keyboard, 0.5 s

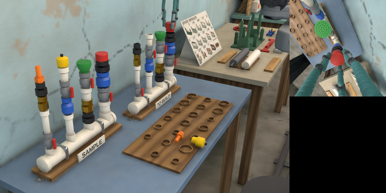R 128 384 1641, -4 100 -1, -96 -3 27, 47. Base. Camera 1504, 0 43 90, 100 0 0

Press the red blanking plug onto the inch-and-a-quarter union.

> d1 f17 w1 k1 x9
